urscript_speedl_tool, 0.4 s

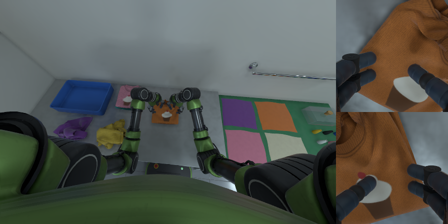R 47 720 400, -6 100 1, 92 5 -39, 37, tips 0 -28 145, 12 26 147, -12 26 147. L -76 720 408, 6 100 1, 86 -5 50, 37, tips 0 28 145, 12 -27 147, -12 -26 147. Base. Head 5 62. Camera 784, 0 88 47, 100 0 0

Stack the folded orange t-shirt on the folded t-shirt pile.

speedl(in_tool([0.079, -0.004, -0.027, 0.15, -0.05, -0.27]), a=5) # right
rq_move(180) # right
set_thumb([0.000, 0.000, 0.000]) # right
set_index([0.000, 0.000, 0.000]) # right
set_middle([0.000, 0.000, 0.000]) # right
speedl(in_tool([0.075, 0.027, -0.026, -0.13, -0.05, 0.63]), a=5) # left
rq_move(178) # left
set_thumb([0.000, 0.000, 0.000]) # left
set_index([0.000, 0.000, 0.000]) # left
set_middle([0.000, 0.000, 0.000]) # left
set_base([0.000, 0.000, 0.000])
set_head([0.00, 0.00])
